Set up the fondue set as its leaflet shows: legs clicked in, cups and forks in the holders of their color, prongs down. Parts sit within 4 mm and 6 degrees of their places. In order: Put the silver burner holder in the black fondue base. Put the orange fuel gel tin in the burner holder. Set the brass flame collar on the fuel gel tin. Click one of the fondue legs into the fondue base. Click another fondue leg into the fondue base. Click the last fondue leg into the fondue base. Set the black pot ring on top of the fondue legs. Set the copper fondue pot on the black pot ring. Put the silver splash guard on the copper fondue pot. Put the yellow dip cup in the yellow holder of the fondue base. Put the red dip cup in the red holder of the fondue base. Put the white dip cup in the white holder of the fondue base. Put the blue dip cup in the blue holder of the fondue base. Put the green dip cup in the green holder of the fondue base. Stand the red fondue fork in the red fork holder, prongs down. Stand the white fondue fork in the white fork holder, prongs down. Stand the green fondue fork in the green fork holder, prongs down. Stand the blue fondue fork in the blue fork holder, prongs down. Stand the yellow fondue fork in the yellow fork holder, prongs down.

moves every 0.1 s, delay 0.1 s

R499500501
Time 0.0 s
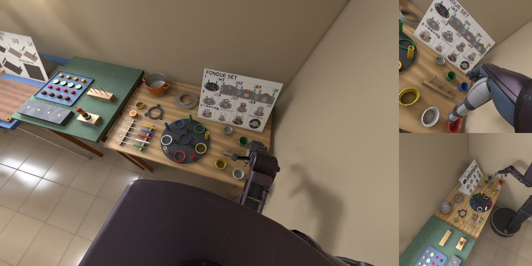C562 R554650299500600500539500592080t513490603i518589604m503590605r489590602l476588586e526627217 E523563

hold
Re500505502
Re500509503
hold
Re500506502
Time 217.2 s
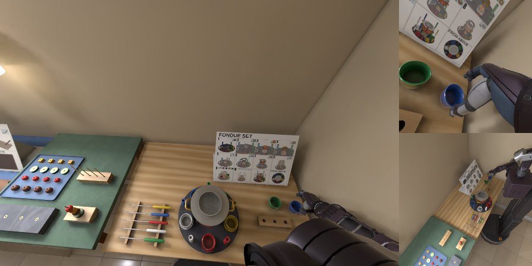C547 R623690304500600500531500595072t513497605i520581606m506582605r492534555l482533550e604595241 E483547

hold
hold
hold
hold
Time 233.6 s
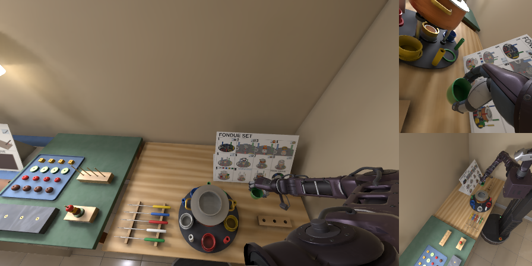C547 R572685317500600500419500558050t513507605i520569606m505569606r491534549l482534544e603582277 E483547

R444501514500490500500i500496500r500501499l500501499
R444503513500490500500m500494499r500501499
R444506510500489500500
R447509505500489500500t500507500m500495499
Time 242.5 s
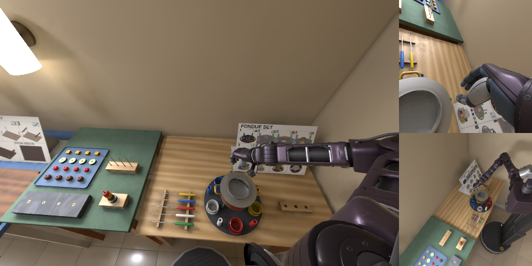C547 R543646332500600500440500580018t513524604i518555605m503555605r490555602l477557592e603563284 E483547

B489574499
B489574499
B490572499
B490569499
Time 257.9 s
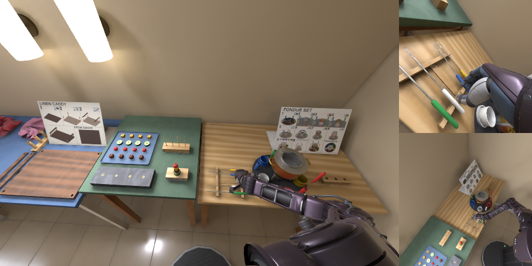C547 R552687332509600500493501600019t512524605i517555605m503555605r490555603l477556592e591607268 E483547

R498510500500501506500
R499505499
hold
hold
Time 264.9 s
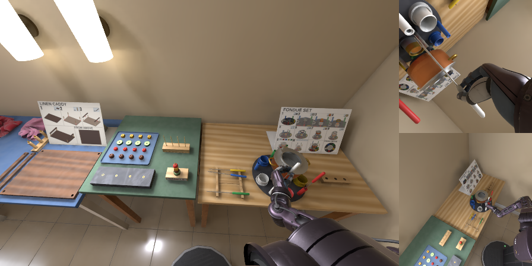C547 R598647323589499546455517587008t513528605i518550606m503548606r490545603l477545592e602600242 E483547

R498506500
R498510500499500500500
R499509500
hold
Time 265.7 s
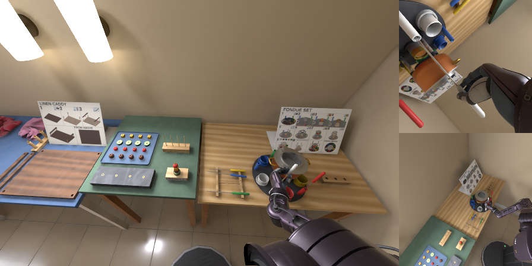C547 R598651323589500546455520587008t513528605i518550606m503548606r490545603l477545592e599603240 E483547

R497533502
R497532502501500501500
R498528502501500501500
R498520501
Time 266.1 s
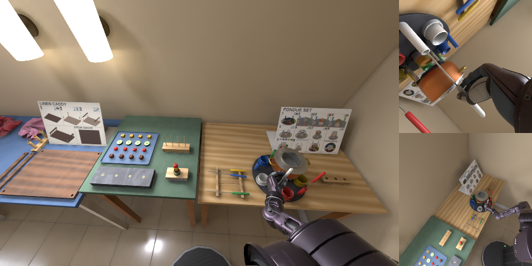C547 R597661324589499546455518587008t513528605i518550606m503548606r490545603l477545592e593610241 E483547

R498511500
hold
hold
hold
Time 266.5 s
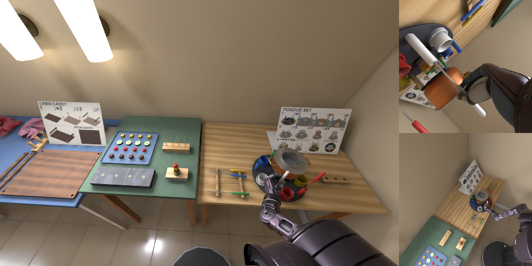C547 R597667324589500546455517588008t512528605i518550606m503548606r490545603l477545592e590613242 E483547

Rt500504499i500498499m500499500r500498499
Rt500499500i500499500m500499500r500500501
Rt500498500i500502500m500502500r500502500l500502500
Rt500496500i500505500m500505500r500505500l500505500
Rt500495500i500507500m500507500r501509499l500509500
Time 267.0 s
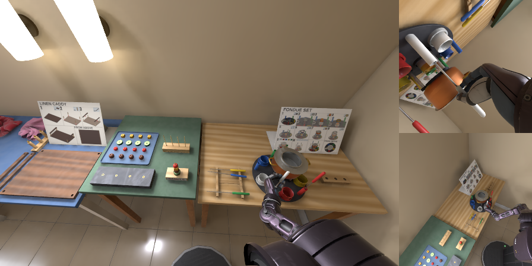C547 R597667324589500546455517587011t512526605i518551606m503549606r490546604l477546592e590613242 E483547

Rt500497500i500504500r500507499
Rt500499499m500503499r500506499l500506500
Rt500501499l500505500
Rl500503500
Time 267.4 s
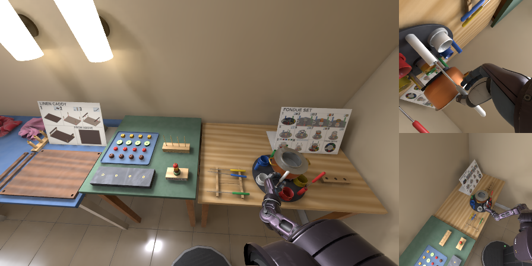C547 R597667324589500546455517588020t512523605i518556606m503555605r490554602l477554592e590613242 E483547

Rt500501500
R494500498i500499499
R485500493
R480500490499501502500
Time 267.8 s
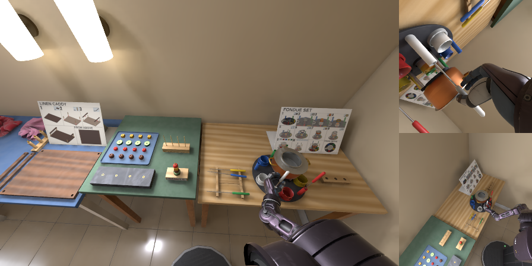C547 R596667323589500546455517588018t512524604i518555605m503555605r490555602l477557592e590613242 E483547

R480500492498503505500
R482500496497505510500
R481502499495507515500
R479504500494508518500
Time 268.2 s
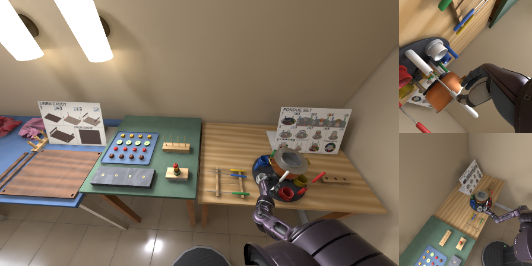C547 R590667321590507543457516589018t512524604i518554605m503555605r490555602l477557592e588615239 E483547

R478505501494508518500
R477505502494508519500e493505504
R478505503494508519500
R478506503495508520500
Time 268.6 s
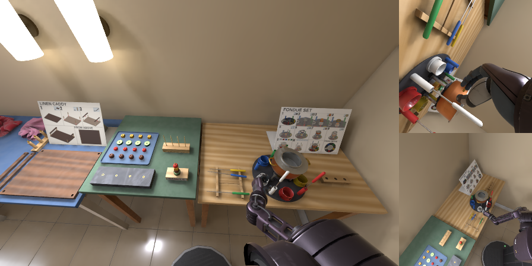C547 R581670321589535530464513592018t512524604i518554605m503555605r490555602l477557592e585617239 E483547

R479506503495508520500
R479506503496508520500
R480507503496507520500
R480508503496507520500
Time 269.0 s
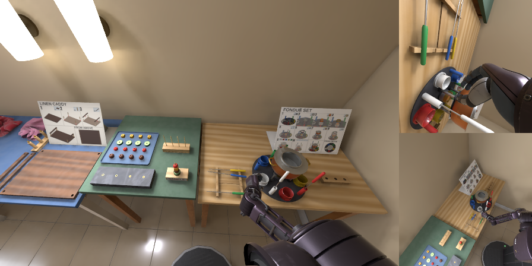C547 R572674321579559518471510595018t512524604i518554605m503555605r490555602l477557592e581620240 E483547

R480508503496507520500
R480508503497507520500
R481508503498507520500
R482509503498507520500
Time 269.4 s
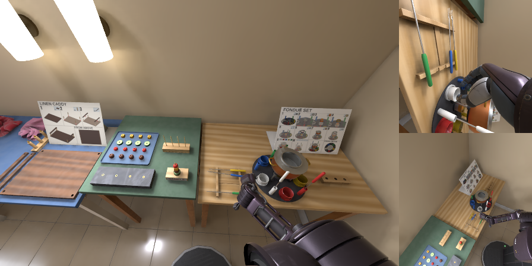C547 R565678322561579508477507597018t512524604i518554605m503555605r490555602l477557592e579622242 E483547

R482510502498507520500
R482511502498507520500
R482512502499507521500
R484513502500506521500
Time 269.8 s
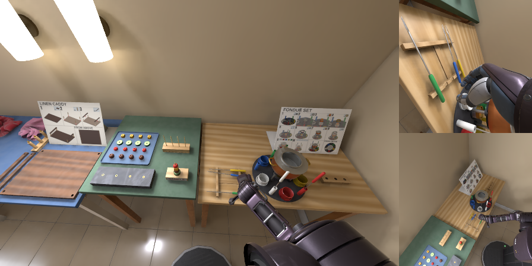C547 R557682323538592501485505599018t512524604i518554605m503555605r490555602l477557592e576623242 E483547

R486515501500506521500
R488516501500506519500
R492515501500505517500
R495513501501504514500
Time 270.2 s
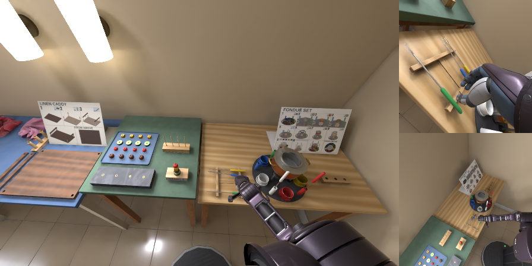C547 R552688323515599499492502600018t512524604i518554605m503555605r490555602l477557592e574624242 E483547

R498510500501503510500
R499506499500502506500
hold
R499501500
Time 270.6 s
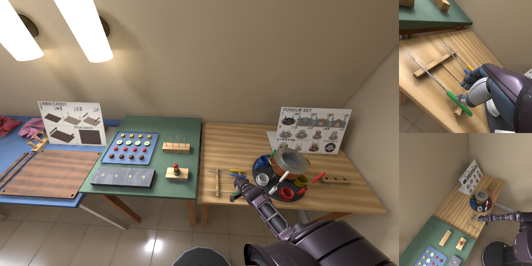C547 R550692324500600500496500600018t512524604i518554605m503555605r490555602l477557592e574624242 E483547

hold
hold
R499513499
R499526497501500500500
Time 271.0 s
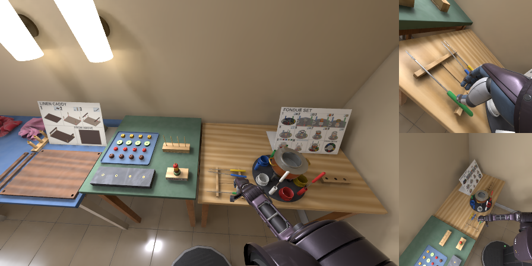C547 R550692324500600500496500600018t512524604i518554605m503555605r490555602l477557592e575624242 E483547

R498529497
R499522499
R499512500
hold
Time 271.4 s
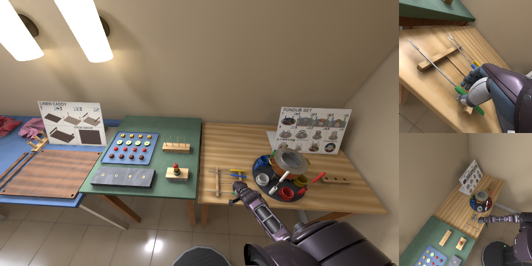C547 R550702323500600500496500600018t512524604i518554605m503555605r490555602l477557592e570626243 E483547

hold
hold
Rt500505500i500496500m500496500r500495500l500494500
hold
Rt500505500m500496500r500495500l500494500
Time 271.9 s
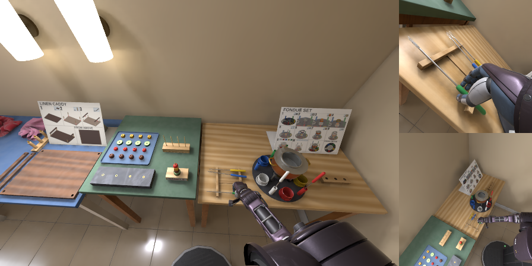C547 R550703323500600500496500600015t512526605i518553605m503553605r490553602l476554592e570627244 E483547

Rt500505500i500496500m500495500r500495500l501494500
Rt500500499i500501500r500495500l500494500
Rt500499500m500495500r500495500l500494500
Rt500505499i499498500m500500499l500499499
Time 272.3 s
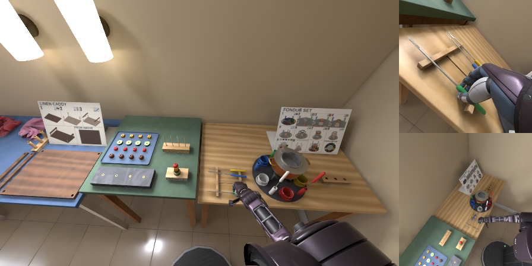C547 R550703323500600501496499600009t512528605i518551605m503549605r490548602l477548592e570627244 E483547

R499500500t501510498i499496499m500500499r500499499
Rr500499499
Rm500499500
Rt500507498i500496499r500499500
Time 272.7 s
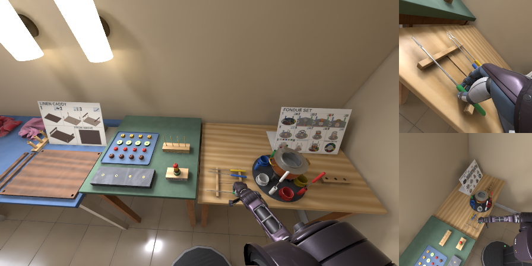C547 R550703323500600500496500600008t513529605i517551605m503550605r490547602l477546591e570627244 E483547

Rm500498499
hold
R499499500
R499494500
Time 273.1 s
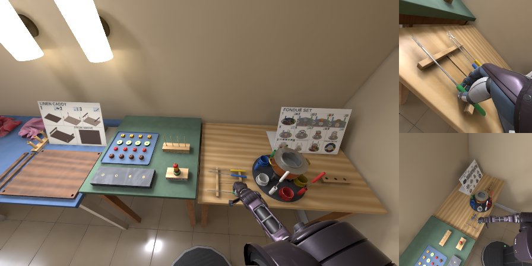C547 R550703323500600500496500600008t513529605i517551605m503549605r489547603l477547591e570627244 E483547

R499486500500500499500
R500473500499501494500e507497494
R501462499499503488500e504498491
R505451497499505483500
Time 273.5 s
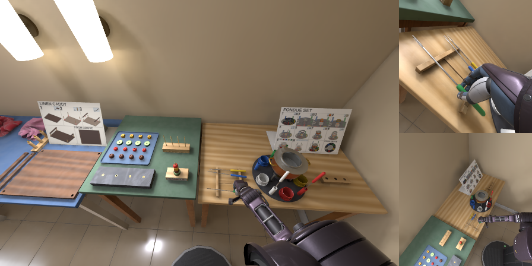C547 R550698323502600500497500600008t513529605i518551605m503549605r489547603l477547591e571626242 E483547

R510447494498505481500
R518446491497505479500
R525448489497505479500
R531453486497506479500t499506498r500498499e507496494
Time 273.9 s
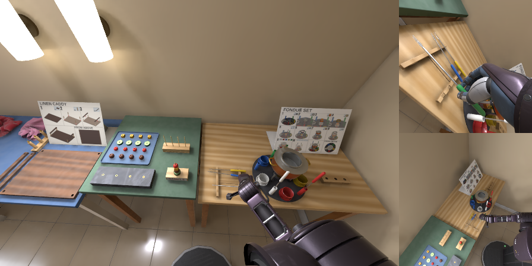C547 R556676320529596496504503600008t513529605i518551605m503549605r489547603l477547591e573625239 E483547

R534456485497505479500e483506484
R537460483496505478500e452518475
R539462482495505478500e439520476
R541464480494505479500e448514485
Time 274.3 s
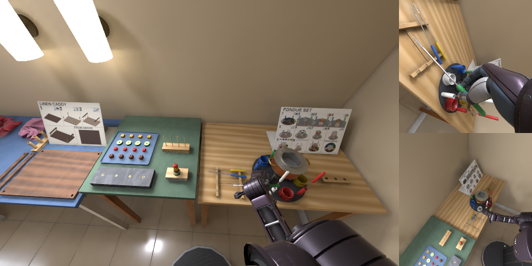C547 R570659314553584490512504599008t512529605i517551605m503549605r489546602l477547591e567627233 E483547

R543464480494505480500e466507491
R545465480496503487500e484502494
R546464480e494500495
R546464480499500498500e493501501
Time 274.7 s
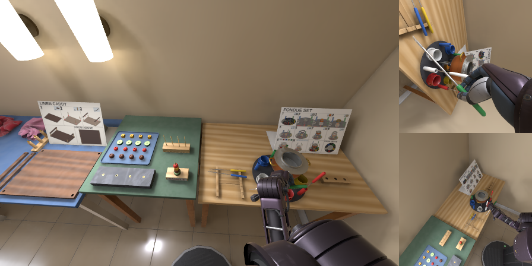C547 R588644306568571482518508598008t512529605i517551605m503549605r489546602l477547591e553630228 E483547

R544465480e483505514
R540469482e470509530
R534475485e456510553
R525483489e456506560
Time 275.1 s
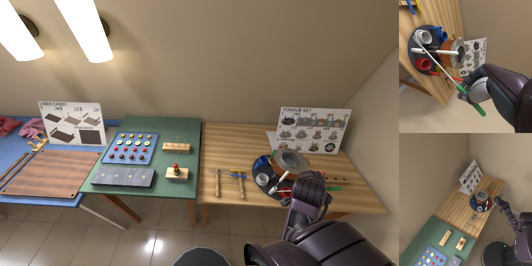C547 R605632299568571482518508598008t512529605i517551605m503549605r489546602l477547591e547632233 E483547

R516492493e465501554
R507497497e481499532
Re491499515
hold
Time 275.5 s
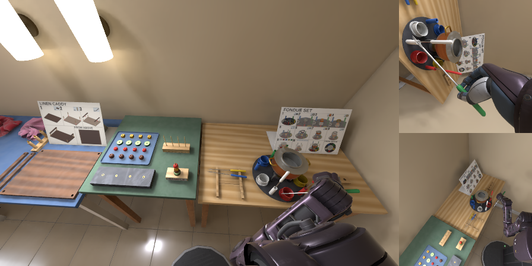C547 R611628295568571482518508598008t512529605i517551605m503549605r489546602l477547591e535633251 E483547

R499499500500501499500
hold
hold
R499500500
